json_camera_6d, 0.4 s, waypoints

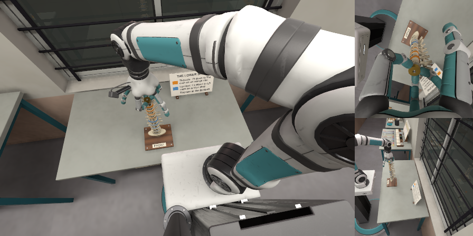R -115 -64 577, -1 48 88, 31 -83 46, 19, tips 0 -17 132, 91 -29 145, 12 14 132, -7 16 132, -89 -29 145. Base. Camera 861, 0 -48 -88
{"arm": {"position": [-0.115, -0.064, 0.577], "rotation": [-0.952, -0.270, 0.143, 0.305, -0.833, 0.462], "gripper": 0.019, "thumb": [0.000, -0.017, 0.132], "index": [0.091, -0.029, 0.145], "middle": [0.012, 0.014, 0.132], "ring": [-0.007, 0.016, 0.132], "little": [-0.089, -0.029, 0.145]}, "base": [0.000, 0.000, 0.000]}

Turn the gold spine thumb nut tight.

{"arm": {"position": [-0.116, -0.065, 0.577], "rotation": [-0.690, -0.636, 0.346, 0.724, -0.603, 0.336], "gripper": 0.003, "thumb": [0.000, -0.005, 0.123], "index": [0.089, -0.029, 0.145], "middle": [0.002, 0.005, 0.124], "ring": [-0.005, 0.004, 0.125], "little": [-0.089, -0.029, 0.145]}, "base": [0.000, 0.000, 0.000]}
